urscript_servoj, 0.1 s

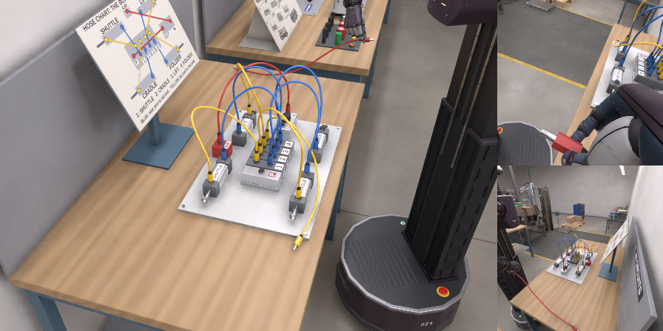R joints -25 107 -42 114 -16 33 77, 179 -325 1082, -40 17 -90, 50 86 -6, 2, tips 12 29 104, 13 51 105, 6 38 52, -9 37 46, -19 36 42. Torso joints 925. Base. Camera 852 1191 1839, -13 -76 -64, -98 17 -1
servoj([-0.4326, 1.8639, -0.7349, 1.9892, -0.2833, 0.5801, 1.3517])
rq_move(247)
set_thumb([0.012, 0.029, 0.104])
set_index([0.013, 0.051, 0.105])
set_middle([0.006, 0.038, 0.052])
set_ring([-0.009, 0.037, 0.046])
set_little([-0.019, 0.036, 0.042])
set_torso([0.925])
set_base([0.000, 0.000, 0.0000])

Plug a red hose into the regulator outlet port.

servoj([-0.4338, 1.8650, -0.7336, 1.9919, -0.2843, 0.5767, 1.3532])
rq_move(255)
set_thumb([0.014, 0.043, 0.099])
set_index([0.015, 0.039, 0.101])
set_middle([0.005, 0.038, 0.052])
set_ring([-0.009, 0.036, 0.047])
set_little([-0.018, 0.036, 0.042])
set_base([0.008, 0.039, -0.0513])
